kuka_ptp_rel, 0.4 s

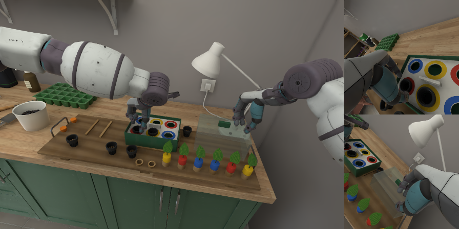R joints 118 78 -63 110 90 -77 14, 673 -414 1143, -1 0 -100, 94 34 -1, 25, tips 21 35 153, 34 81 154, 9 81 154. L joints 147 16 -112 101 85 -101 126, 718 -4 1036, -6 10 -99, -65 -76 -3, 30, tips 21 -23 153, 22 -92 155, 9 -55 93. Torso joints 382. Base. Camera 172 -193 1488, 82 6 -56, 13 -99 8

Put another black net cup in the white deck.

R: PTP_REL {A1 -0.07, A2 -0.09, A3 -0.05, A4 -0.23, A5 0.00, A6 0.06, A7 -0.14}
R: GRIP(25.0)
L: PTP_REL {A1 4.44, A2 10.80, A3 0.87, A4 15.59, A5 -5.21, A6 5.89, A7 -6.52}
L: GRIP(31.3)
